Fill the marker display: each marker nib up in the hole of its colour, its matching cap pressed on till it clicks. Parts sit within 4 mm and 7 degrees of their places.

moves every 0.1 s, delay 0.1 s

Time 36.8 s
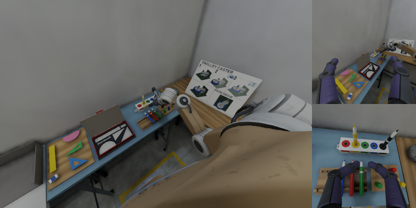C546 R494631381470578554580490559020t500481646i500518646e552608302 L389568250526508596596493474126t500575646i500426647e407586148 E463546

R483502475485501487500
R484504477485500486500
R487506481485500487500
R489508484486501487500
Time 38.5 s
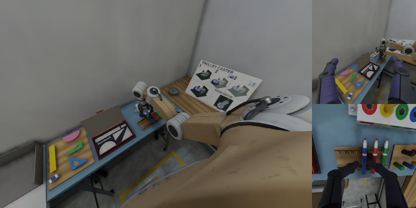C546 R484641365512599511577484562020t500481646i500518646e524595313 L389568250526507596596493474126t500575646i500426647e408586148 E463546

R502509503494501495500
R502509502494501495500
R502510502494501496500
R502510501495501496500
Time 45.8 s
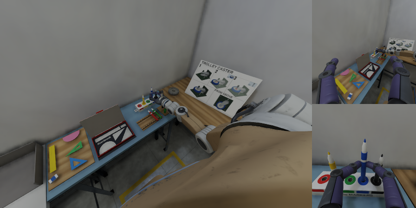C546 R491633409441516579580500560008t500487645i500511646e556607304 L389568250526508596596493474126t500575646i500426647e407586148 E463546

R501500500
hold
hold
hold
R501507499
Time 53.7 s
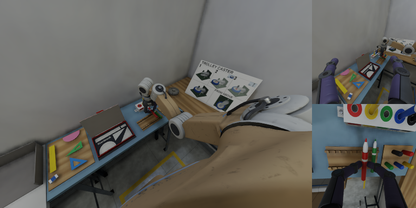C546 R490638370508599513577485562008t500489646i500513646e527596314 L389568250526507596596493474126t500575646i500426647e408586147 E463546

R496476500512499511500e501510484
R494475503513499512500
R492476505513499513500
R491479508513499513500
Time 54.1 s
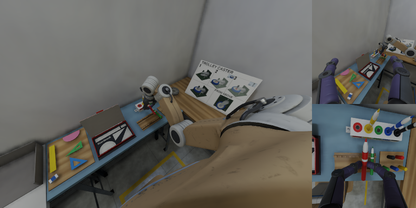C546 R487627372490594533578487561008t500489646i500513646e528601307 L389568250526507596596493474126t500575646i500426647e408586148 E463546

R489481510514499513500
R488484512514499513500
R487486512514499513500
R487488513514499514500
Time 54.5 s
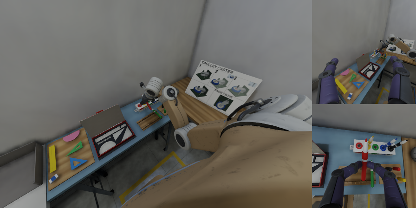C546 R482620377475584548579489560008t500489646i500513646e533603306 L389568250526507596596493474126t500575646i500426647e408586148 E463546

R487490514514499514500
R487493514514499514500
R487497513513498514500
R488501512513498514500e545478529
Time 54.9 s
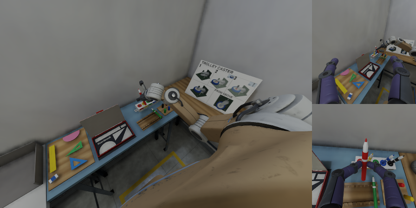C546 R474616383458564565580493559008t500489646i500513646e555600317 L389568250526507596596493474126t500575646i500426647e407586148 E463546

R489503512514499514500
R493505511514499514500
R494507510514499514500
R495509508514499513500
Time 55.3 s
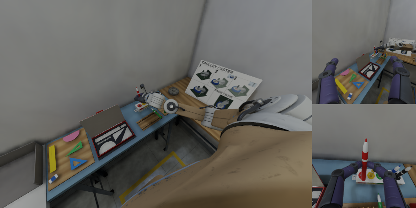C546 R469618388448545573580497559008t500489646i500513646e563595322 L389568250526508596596493474126t500575646i500426647e407586148 E463546

R497510506514499512500
R499510504512500510500
R501509502509500508500e493506493
R501506501506500505500
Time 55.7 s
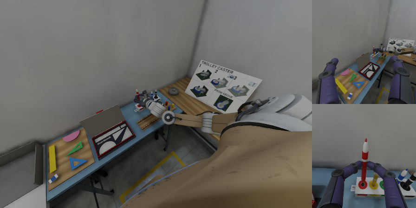C546 R467622390441521578580500560008t500489646i500513646e561599317 L389568250526508596596493474126t500575646i500426647e407586148 E463546

R502503500504500503500
R501501499502500502500
R501500499
hold
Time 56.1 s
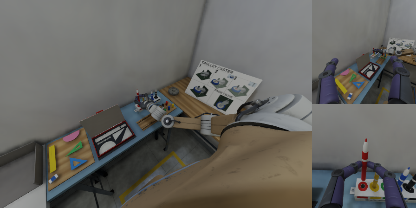C546 R467623390440516579580500560008t500489646i500513646e560600316 L389568250526508596596493474126t500575646i500426647e407586148 E463546

hold
hold
R501509500501501500500
R500519500
R500521500
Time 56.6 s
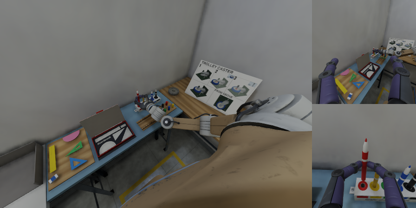C546 R467627390441516579580499560008t500489646i500513646e558601315 L389568250526508596596493474126t500575646i500426647e407586148 E463546

R501516500
R502512499
R502509499
hold
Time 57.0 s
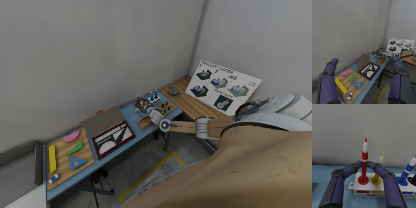C546 R467633390441516579580499560008t500489646i500513646e556602313 L389568250526508596596493474126t500575646i500426647e407586148 E463546

hold
R501499500
hold
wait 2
R502507500
